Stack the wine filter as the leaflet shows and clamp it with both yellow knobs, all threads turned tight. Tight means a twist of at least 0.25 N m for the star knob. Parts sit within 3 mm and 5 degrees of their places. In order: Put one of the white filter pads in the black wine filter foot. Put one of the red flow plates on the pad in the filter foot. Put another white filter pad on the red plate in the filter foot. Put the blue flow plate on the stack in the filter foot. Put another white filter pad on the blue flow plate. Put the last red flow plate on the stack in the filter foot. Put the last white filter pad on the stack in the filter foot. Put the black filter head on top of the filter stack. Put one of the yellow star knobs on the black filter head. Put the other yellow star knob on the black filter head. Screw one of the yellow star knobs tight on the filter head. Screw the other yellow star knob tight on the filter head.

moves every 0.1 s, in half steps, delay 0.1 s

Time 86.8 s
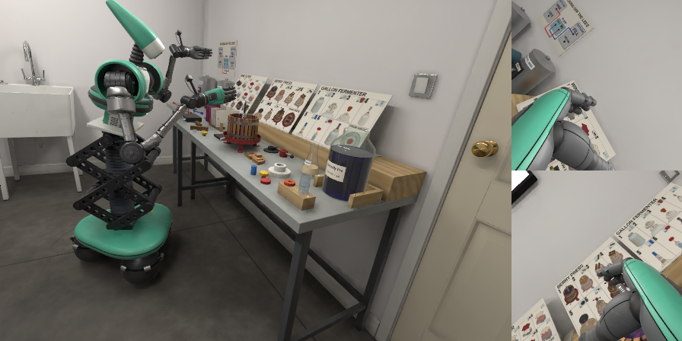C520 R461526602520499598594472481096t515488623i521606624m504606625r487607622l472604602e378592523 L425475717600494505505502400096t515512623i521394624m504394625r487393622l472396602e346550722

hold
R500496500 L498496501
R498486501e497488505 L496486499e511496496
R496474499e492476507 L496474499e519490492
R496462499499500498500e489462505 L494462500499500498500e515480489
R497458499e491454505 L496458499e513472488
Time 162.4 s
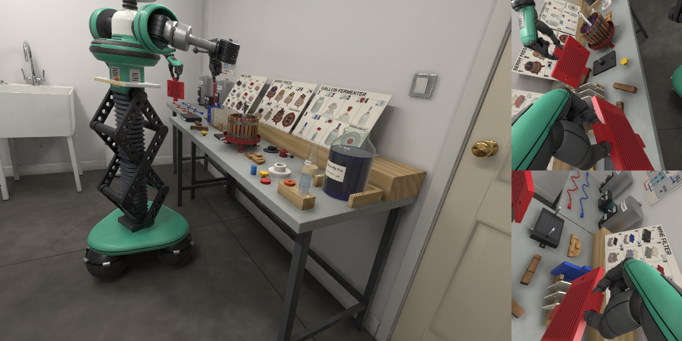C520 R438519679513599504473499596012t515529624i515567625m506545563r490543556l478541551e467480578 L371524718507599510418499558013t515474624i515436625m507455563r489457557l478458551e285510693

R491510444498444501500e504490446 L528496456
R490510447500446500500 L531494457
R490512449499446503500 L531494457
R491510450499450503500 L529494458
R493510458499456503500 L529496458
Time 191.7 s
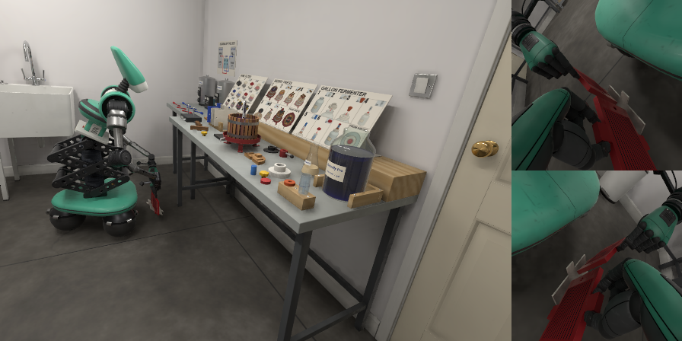C520 R336734698509599509445497583012t514529624i515567625m506545563r490543556l478541551e316635619 L314734743511599501470502595013t515474624i515436625m507455563r490457556l478458551e238637775

hold
hold
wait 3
R500494500 L500494500
R500488500 L500488500
R500482500 L500482500
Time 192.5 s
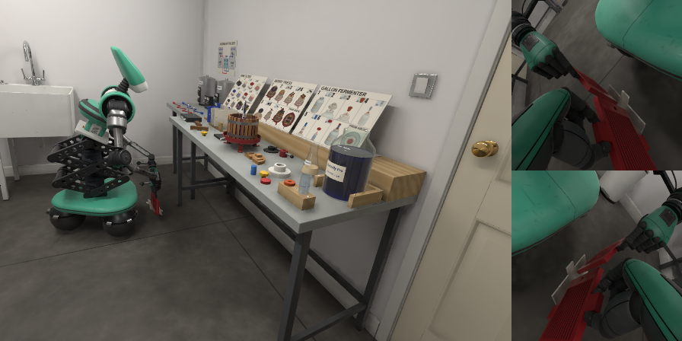C520 R336733698509599509445497583012t514529624i515567625m506545563r490543556l478541551e316635618 L315733743511599501470503595013t515474624i515436625m507455563r490457556l478458551e238637775

R498476501 L499476498500502500500
R498470501 L499470498
R500466500 L499466498
R502464499 L500464500
R500464500 L500464500
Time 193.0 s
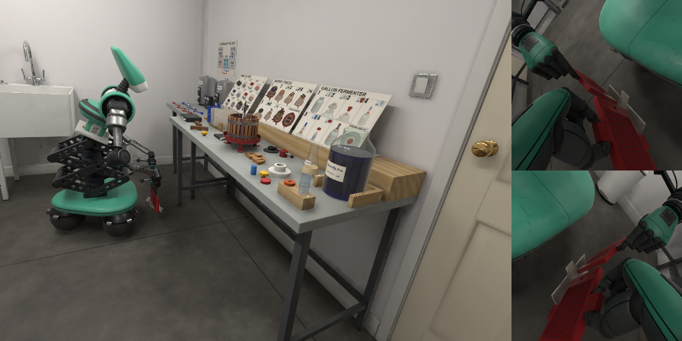C520 R336725698509599509445497583012t514529624i515567625m506545563r490543556l478541551e316632614 L315725743511599501471502596013t515474624i515436625m507455563r490457556l478458551e235635778

R500468500 L500468500
R500472500 L498472501
R500480500 L500480500
R500486500 L500486500
hold
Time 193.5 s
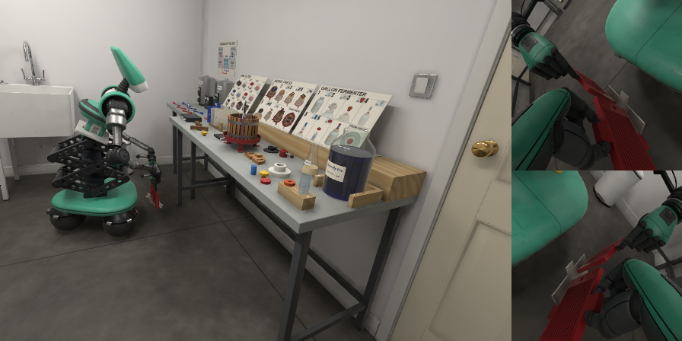C520 R336719698509599509445497583012t514529624i515567625m506545563r490543556l478541551e317630611 L315719743511599501470502595013t515474624i515436625m507455563r490457556l478458551e233633780

hold
hold
hold
hold
hold
R501496502 L500496500
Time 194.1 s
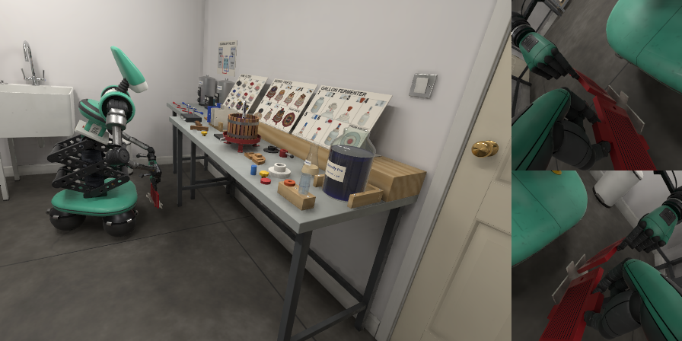C520 R336719698509599510445497583012t514529624i515567625m506545563r490543556l478541551e317630611 L315719743511599501470502595013t515474624i515436625m507455563r490457556l478458551e233633780

R501490502502500499500e502490499 L502490499499500498500e502488508
R501480502t505535485i507463482e503480501 L503482501e504478507
R503472501e501472502 L503472501e503470501
R501468502e497466505 L500468500e501464497
R501462502502500499500e494458506 L502462499499500498500e503456495
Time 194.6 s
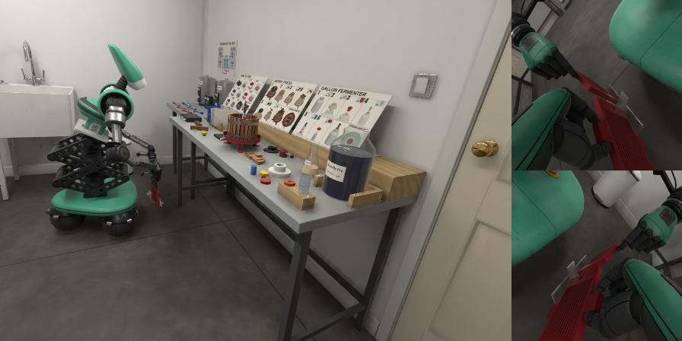C520 R336713699509599510445497583012t514528624i516567625m506545563r490543556l478541551e317625611 L315713743512599501470502595013t515474624i515436625m507455563r490457556l478458551e233627781

R500456500e494452506 L502454499e502450493
R498450501e493450504 L499450498e500448494
R499446503e493450504 L499448498e500448494
R500450500e494450506 L500450500e500448494
R500454500e492452507 L500454500e501450491
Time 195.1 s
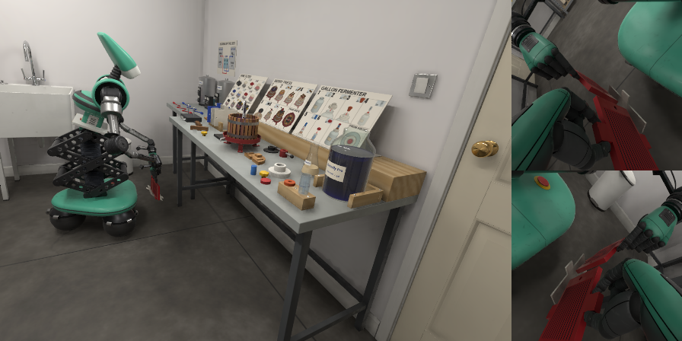C520 R337700699510599510445497583012t514528624i516566625m506545563r490543556l478541551e316611612 L316700744513599502470502596013t515474624i515436625m507455563r490457556l478458551e234613780

R498458501e492454509 L499456498e501452491
R498458501e492454509 L499458498e501452489
R498456501e490454507 L500456500e501452489
R498458501e490454509 L500458500e501452489
R498458501e492454509 L500458500e501452489
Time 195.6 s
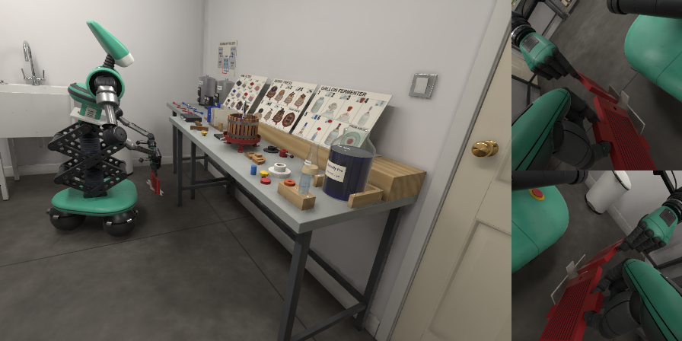C520 R337689699510599510445497583012t514528624i516566625m506545563r490543556l478541551e313599614 L316689744513599502471502596013t515474624i515436625m507455563r490457556l478458551e234600777

R500458500e490454509 L500458500e503452489
R500456500e490454509 L499456498e501452489
R498458501e490454509 L499458498e501452489
R498456501e492454507 L499456498e501454489
R498456501e492456507 L500456500e501454489
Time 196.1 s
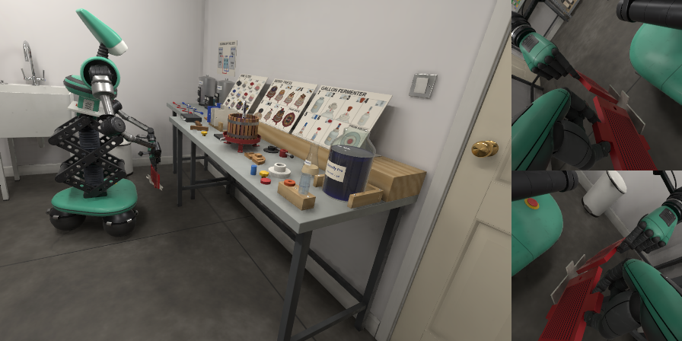C520 R337678699510599510445497584012t514528624i516566625m506545563r490543556l478541551e311586617 L316678744512599502471502596013t515474624i515436625m507455563r490457556l478458551e235587774

R498458501e492456509 L500458500e501454489
R497458499e492456507 L499458498e501454489
R498456501e492456507 L499456498e499454490
R498458501t506536485e490458509 L499458498e501456489
R500460500e490458509 L499460498e501456489
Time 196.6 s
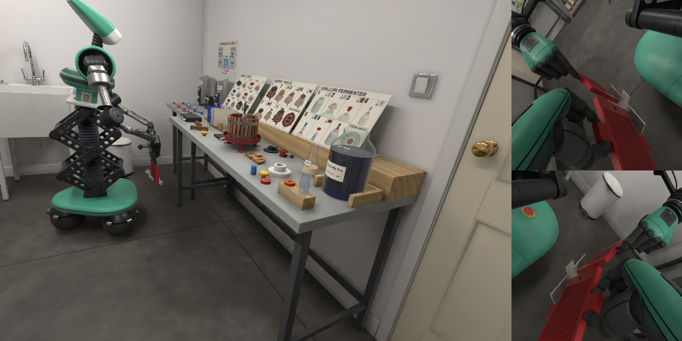C520 R337667699510599510445497584012t514528624i516567625m506545563r490543556l478541551e309574619 L316666744513599502471502596013t515474624i515436625m507455563r490457556l478458551e235575771

R499458498e492458507 L497458499e499456490
R498458501e492458509 L498458501e499456490
R498458501501498502500e494456508 L500458500e501456491
R498458501e494458508 L499460498e501456491
R498458501e491458505 L499458498e501458491
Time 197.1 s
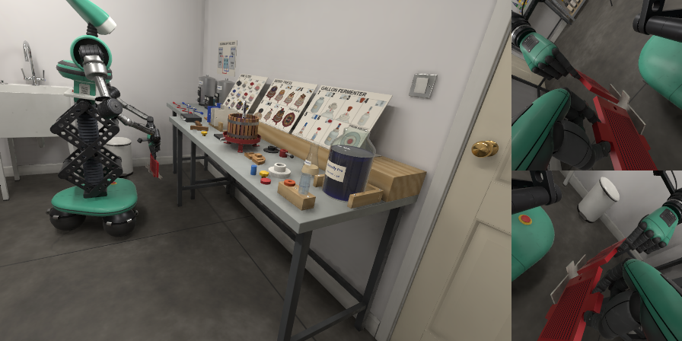C520 R337655699509599510444497583012t515528624i516566625m506545563r490543556l478541551e307563621 L315655743512599502471502596013t515474624i515436625m507455563r490457556l478458551e236563769

R497458499e491458505 L499456498e500458492
R497458499e493458504 L499456498e501458491
R498460501e494458506 L499460498e501458489
R498462501e492460509 L497462499498498501500e503458489
R498456501e492458507 L498458501e501456491
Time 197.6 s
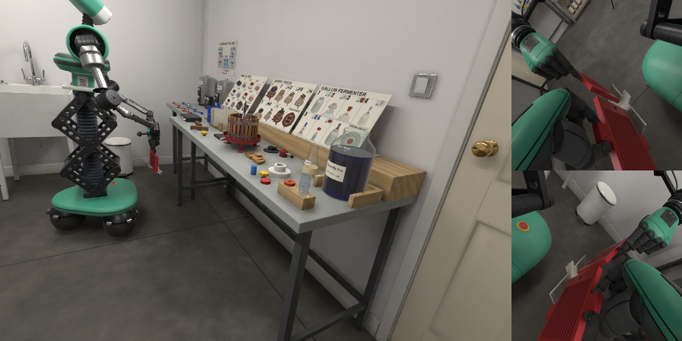C520 R336645699509599510445497583012t515528624i516566625m506545563r490543556l478541551e305552623 L315645743512599502470502595013t515474624i515436625m507455563r490457556l478458551e236552766

R498454501e493456504 L500454500497500499500e501456491
R499456498e494458506 L499456498e501456491
R497460499501500502500e492458507 L497460497498500501500e503458491
R498460501e492460509 L497460499e503458491
R498464501e493460511 L499464498e505458488
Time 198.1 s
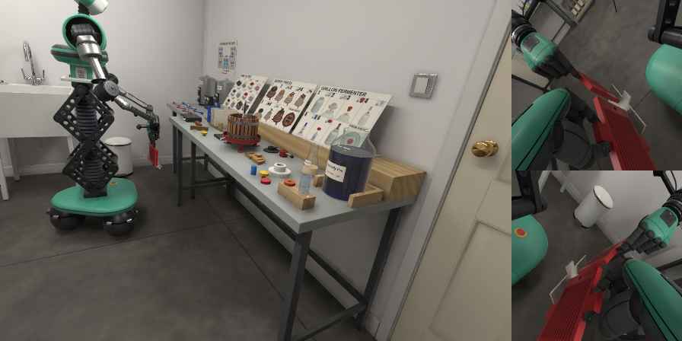C520 R336634698509599510445497583012t515528624i516566625m506545563r490543556l478541551e303540624 L315634743512599501470503595013t515474624i515436625m507455563r490457556l478458551e236540764

R498470501e494460514 L499470498e509458487
R498476501e493470513 L500476500e507468487
R498482501e494482506 L500482500e501482491
hold
hold
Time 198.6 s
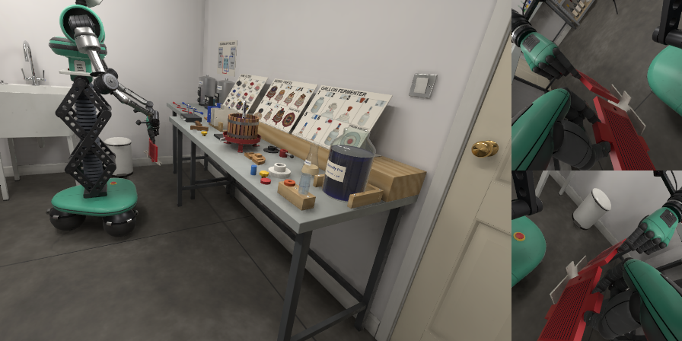C520 R335629698509599510445497583012t515528624i516566625m506545563r490543556l478541551e302533627 L315629743512599501470503595013t515474624i515436625m507455563r490457556l478458551e238533761

hold
Rt507536484i506464482
R500496500
R500492500 L500492500
R500486500 L500486500
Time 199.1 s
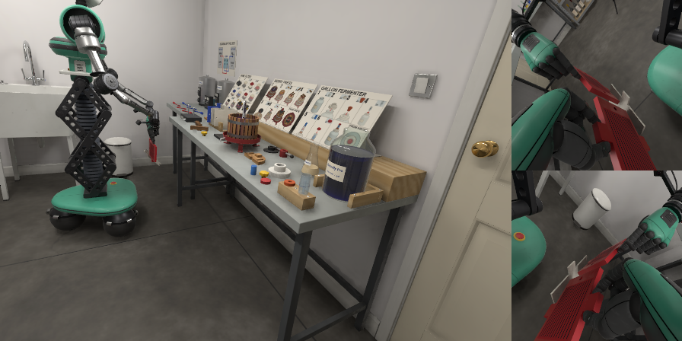C520 R336629698509599510445497583012t517528624i515566625m506545563r490543556l478541551e302534626 L315629743512599501470502595013t515474624i515436625m507455563r490457556l478458551e238534761

R500476500 L500476500
R502468499 L500466500
R503458501t503536484 L500456500
R503448501 L500448500
R503438501 L503438501
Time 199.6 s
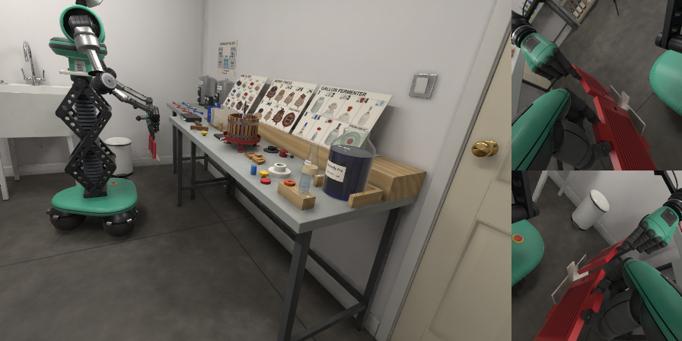C520 R336618698509599510444497583012t518528624i515566625m506545563r490543556l478541551e302532620 L315618743512599501470502595013t515474624i515436625m507455563r490457556l478458551e232533765

R504430499 L503430501
R504426499t502536485 L502426499
R503426501 L502426499
R503426501 L503426501
R503426501 L503426501498502501500
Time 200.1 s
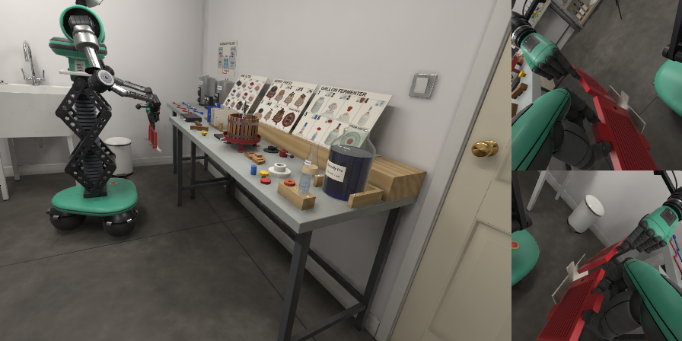C520 R337601699509599510444497583012t517528624i515566625m506545563r490543556l478541551e304529611 L316600744512599501470503595013t515474624i515436625m507455563r490457556l478458551e226530772

R504426501 L503426501
R504426501 L504426501
R503430501 L503430501
R503436501501502502500 L502436499
R503446501 L501446502
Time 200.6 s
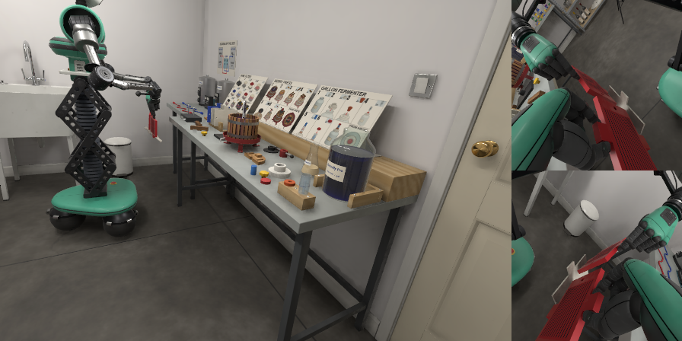C520 R338582699509599510445496583012t516528624i515566625m506545563r490543556l478541551e307525606 L316582744512599501470503595013t515474624i515436625m507455563r490457556l478458551e225526777

R503456501t502536485 L503456501
R502466499 L502466499
R502476499 L500476500
R500486500 L500486500
hold
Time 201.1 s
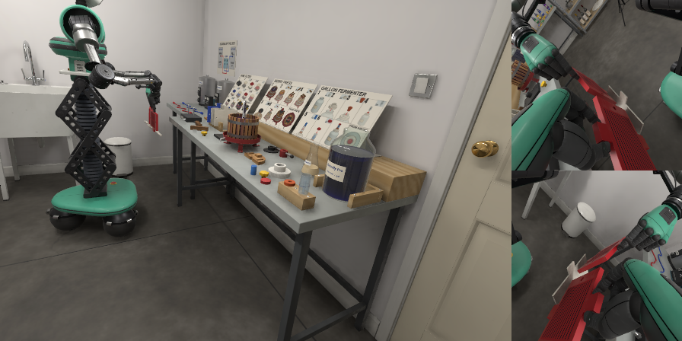C520 R338574699508599510445496583012t515528624i515566625m506545563r490543556l478541551e309523605 L317574744512599501470503595013t515474624i515436625m507455563r490457556l478458551e225525779

hold
L499498498
L499498498500500500500
hold
hold
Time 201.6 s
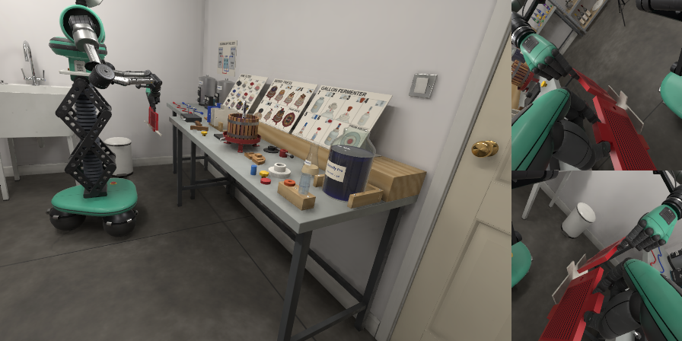C520 R338574699508599510445496583013t514528624i515566625m506545563r490543556l478541551e309523605 L317574744511599501470503595013t515474624i515436625m507455563r490457556l478458551e225525779

hold
R501490502 L500492500
R501482502 L500482500
R503472501 L503472501
R503464501 L504464501
R503452503 L504452501
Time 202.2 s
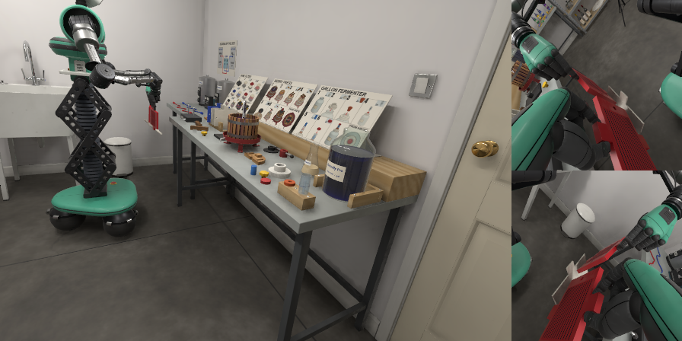C520 R338570700508599510445496583013t514528624i515566625m506545563r490543556l478541551e310522605 L317570744511599501470503595013t515474624i515436625m507455563r490457556l478458551e226524781

R506444505 L507444502
R509436503 L509436503
R513428507 L512428505
R513426509 L514426506
R516426510 L516426505
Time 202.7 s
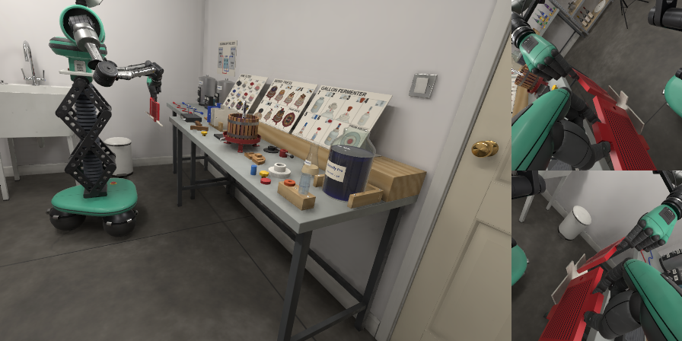C520 R341554701508599510445496583013t514528624i515566625m506545563r490543556l478541551e316519606 L320553745512599501470503595013t515474624i515436625m507455563r490457556l478458551e231521784

R518428509 L517428507e535490506
R520428511 L519428509e539488505
R521428512 L522428510e542484506
R523430512 L524430511
R522436510 L522436510
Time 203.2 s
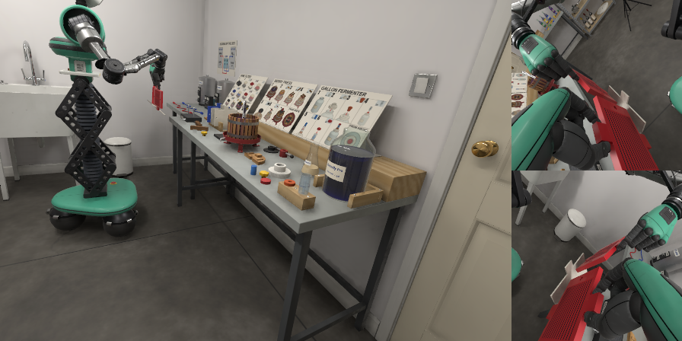C520 R346534704508599510445496583013t514528624i515566625m506545563r490543556l478541551e324515612 L326534748511599501470503595013t515474624i515436625m507455563r490457556l478458551e242516786

R519442509 L519442509
R515450508 L514452506
R511460507 L512460505
R508472506 L509470503
R505482503 L505480503
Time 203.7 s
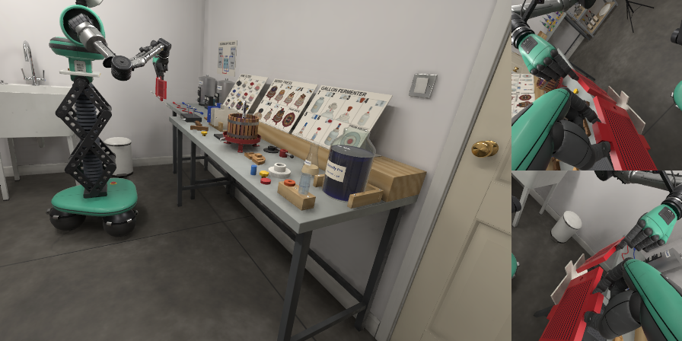C520 R351521706508599510445496583013t514528624i515566625m506545563r490543556l478541551e329511618 L330521750511599501470503595013t515474624i515436625m507455563r490457556l478458551e249512787

R503490501
L500496500
hold
hold
hold
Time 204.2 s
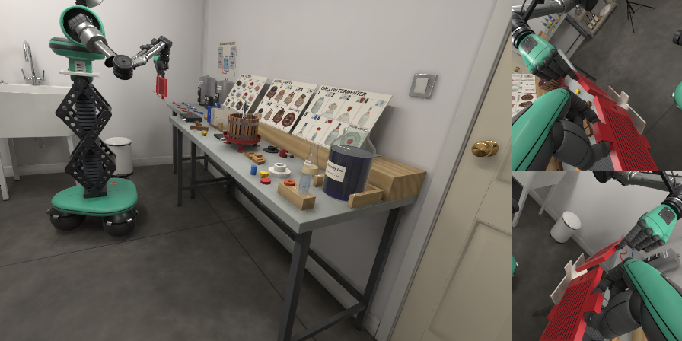C520 R351520706508599510445496584013t514528624i515566625m506545563r490543556l478541551e330510618 L331520750511599501470503595013t515474624i515436625m507455563r490457556l478458551e250511787

hold
B501496500
B501491500
B501487501
R502498493502500499500 B502483501
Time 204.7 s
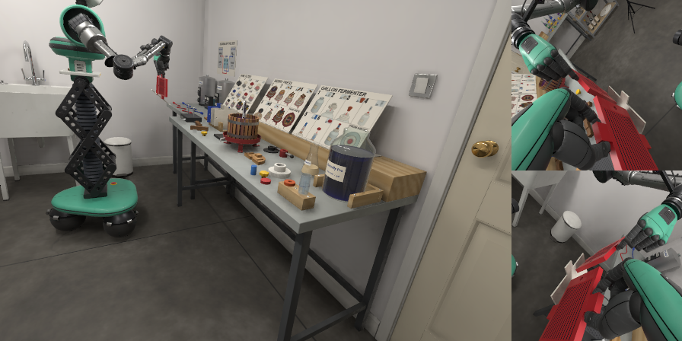C520 R353520704508599510445496583013t514528624i515566625m506545563r490543556l478541551e332510615 L332520748511599500470503595013t515474624i515436625m507455563r490457556l478458551e251511784

B503478501
B504474501
L501498497 B504470501
B504466501
B505462501
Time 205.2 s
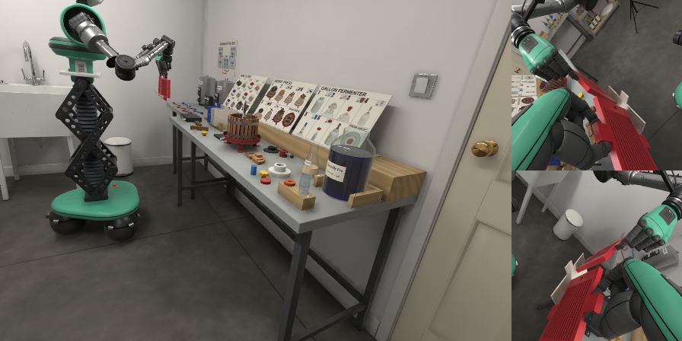C520 R361520692509599510445496583013t514528624i515566625m506545563r490543556l478541551e340510603 L340520736511599500470503595013t515474624i515436625m507455563r490457556l478458551e259511772

Rt506536485 B506458501
B506454501
R502500499 B506451501
B507448502
B507446502
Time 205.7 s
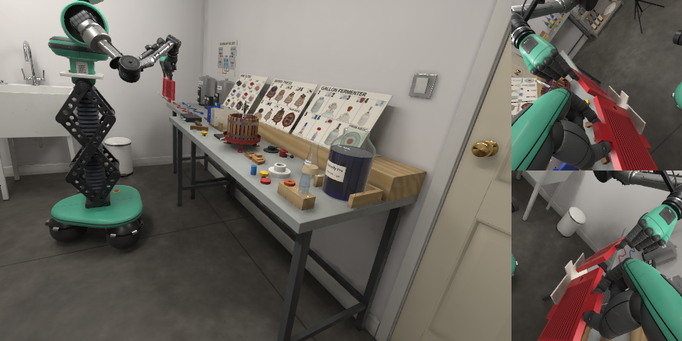C520 R375520672509599510444496583013t515528624i515566625m506545563r490543556l478541551e355510583 L354520715511599501469503595013t515474624i515436625m507455563r490457556l478458551e273511751

B507443502
B507440502
B508438502
B509436502
B509435502
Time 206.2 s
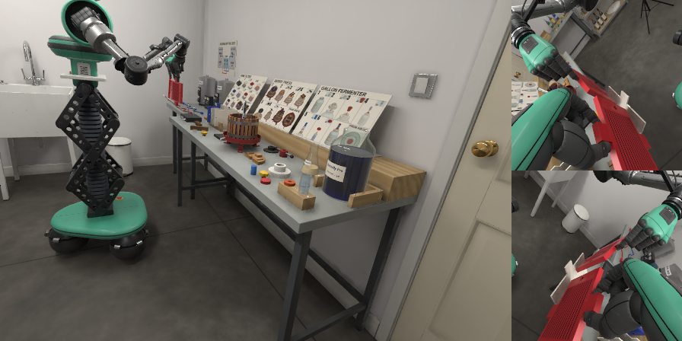C520 R394520645509599510444496583013t515528624i515566625m506545563r490543556l478541551e374510556 L372520689511599501468503595013t515474624i515436625m507455563r490457556l478458551e291511724

B508434502
B508432502
B509431502
B509431502
B509432502
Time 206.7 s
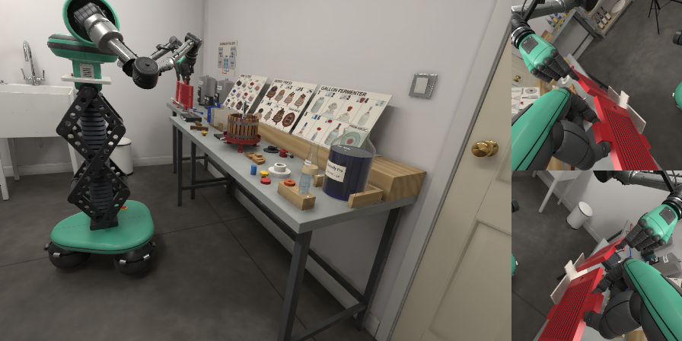C520 R414520616509599510443496582013t515528624i515566625m506545563r490543556l478541551e395510527 L393520659511599501468503595013t515474624i515436625m507455563r490457556l478458551e311511694

B509432502
B509432502
B509432503
B509434502
B508435502
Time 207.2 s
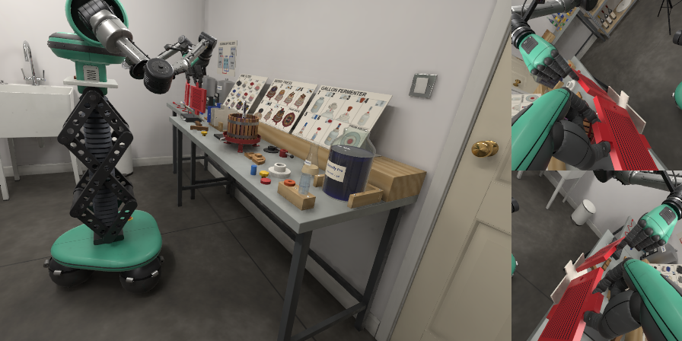C520 R438520584508599511442496582013t515528624i515566625m506545563r490543556l478541551e417510498 L416520627511599501467503594013t515474624i515436625m507455563r490457556l478458551e332511664

B508437502
B508439502
B508441502
B507443502
B507446502
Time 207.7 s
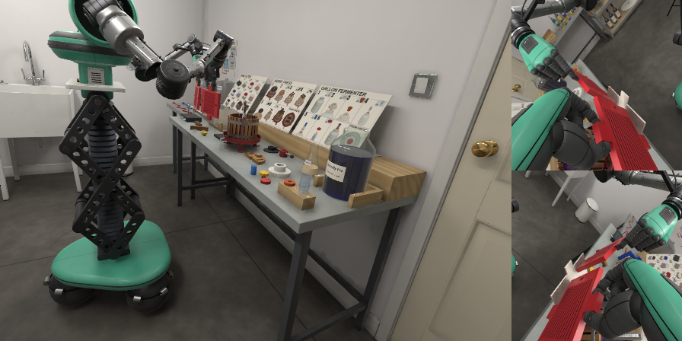C520 R455520561508599511442496581013t515528624i515566625m506545563r490543556l478541551e437510471 L432520604511599501466503594013t515474624i515436625m507455563r490457556l478458551e350511637

B507450501
B506453501
B506456501
B505459502
B505463502
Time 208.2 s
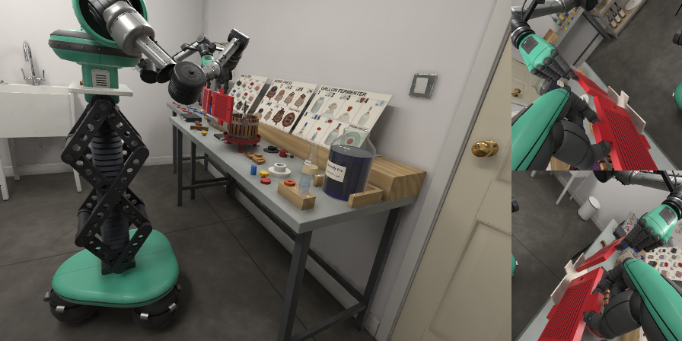C520 R471520539508599511441496581013t515528624i515566625m506545563r490543556l478541551e452510452 L448520582511599501466503594013t515474624i515436625m507455563r490457556l478458551e364511617

B504467501
B504471500
B503475501
B503480501
B502484500
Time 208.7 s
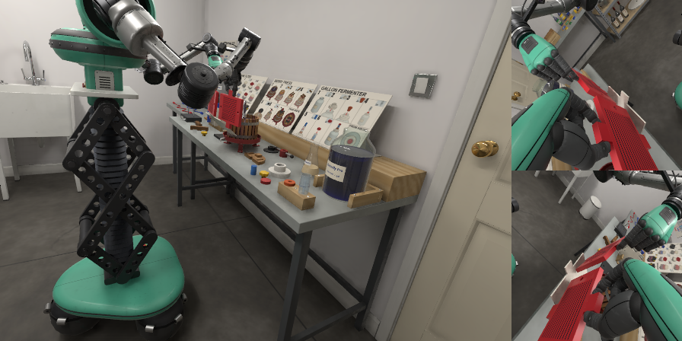C520 R479520529508599511441496581013t515528624i515566625m506545563r490543556l478541551e461510440 L456520572511599501465503594013t515474624i515436625m507455563r490457556l478458551e373511605

Lt506464485i507537481 B501489500
B501493501
hold
hold
hold
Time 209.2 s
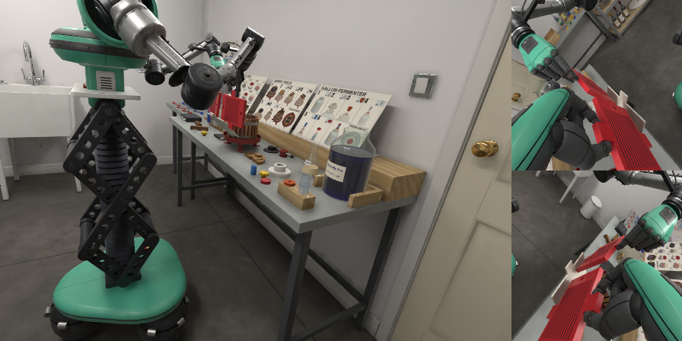C520 R480520527508599511441496581013t515528624i515566625m506545563r490543556l478541551e463510437 L458520569511599501465503594013t517474624i515436625m507455563r490457556l478458551e375511602

hold
hold
R501500497
R504504501 L504504501
R510510505500498500500 L509514503500498500500t503463485
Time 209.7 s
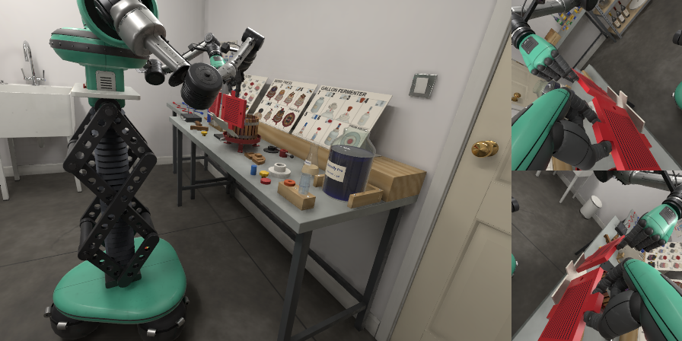C520 R481521527508599511441496581013t515528624i515566625m506545563r490543556l478541551e463510437 L458521570511599501465503594013t517474624i515436625m507455563r490457556l478458551e375511602

R520520511500496500500 L516524505498496501500
R527528513503496501500 L523530507497494499500
R531534511503494501500 L528534508499494498500
R531534511502494499500 L527536506499494498500
R529532512502496499500 L525536507
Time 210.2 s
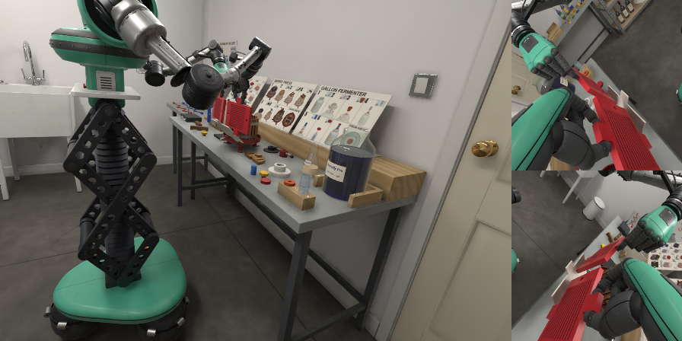C520 R488528529508599511438496578013t515528624i515566625m506545563r490543556l478541551e464511441 L464529572511599502461503592013t516474624i515436625m507455563r490457556l478458551e376513600

R527532513500496500500t504536485i507463482 L521536506500496500500
R520534511500496500500 L516536504
R514534506 L509536503
R508536504 L507536502
R503538503 L504536501
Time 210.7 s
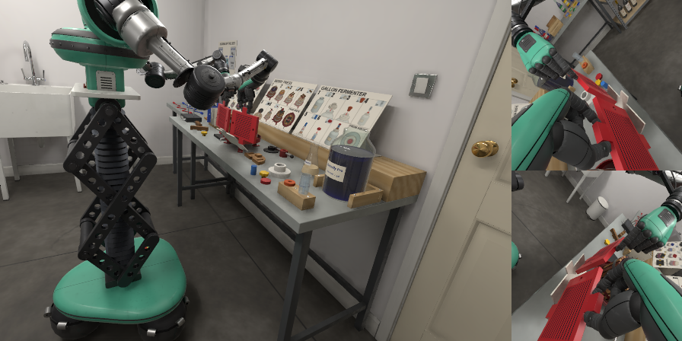C520 R494538532507599511436497577013t514528624i515566625m506545563r490543556l478541551e464512445 L468539573510599502459502591013t516474624i515436625m507455563r490457556l478458551e377515598

R501536502 L503534501
R503534501 L500530500
R500528500 L497524499497500499500
R495522497 L497518497
R493516498 L495514497
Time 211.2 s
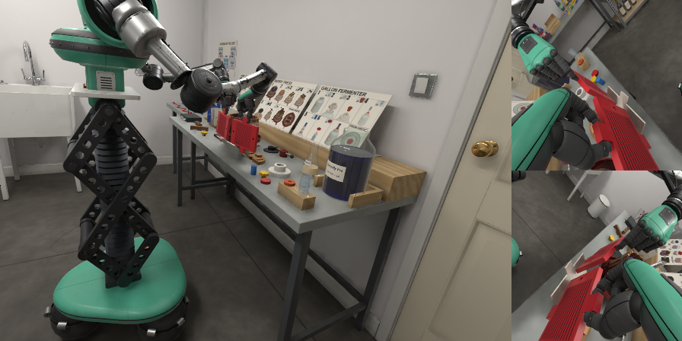C520 R494548532508599511436497577013t514528624i515566625m506545563r490543556l478541551e462514444 L468548573511599502459503591013t516474624i515436625m507455563r490457556l478458551e375517597

R493514498 L492514496
R493514498 L494514495
R495516497 L497514497
R497516497 L497516499t503464485
R497516499 L497516499
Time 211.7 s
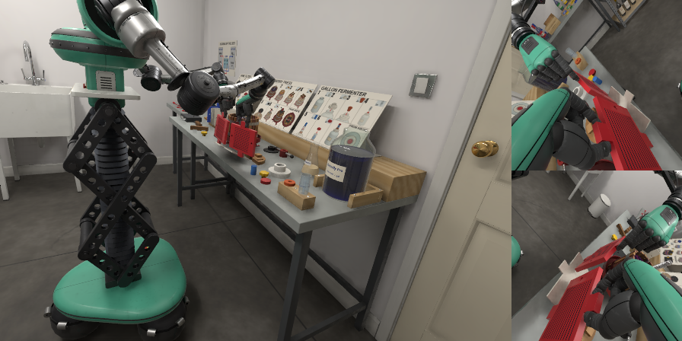C520 R493552531508599511436497577013t514528624i515566625m506545563r490543556l478541551e460516443 L467552572511599502459503591013t516474624i515436625m507455563r490457556l478458551e373519596

R497516499 L497516499
R497516499 L499516498
R497516499 L499516498
R498516501 L499514498
R498514501 L499514498
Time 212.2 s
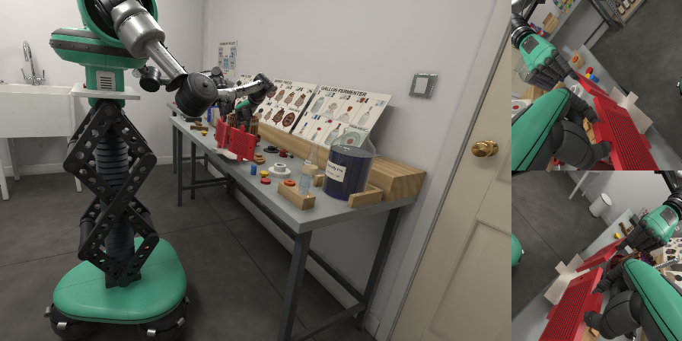C520 R492557531508599511436497577013t514528624i515566625m506545563r490543556l478541551e459517443 L466556572511599502459503591013t516474624i515436625m507455563r490457556l478458551e373520595

R498514501 L498514501
R498510501 L498510501
R498506501 L499506498
L499502498
R499500498
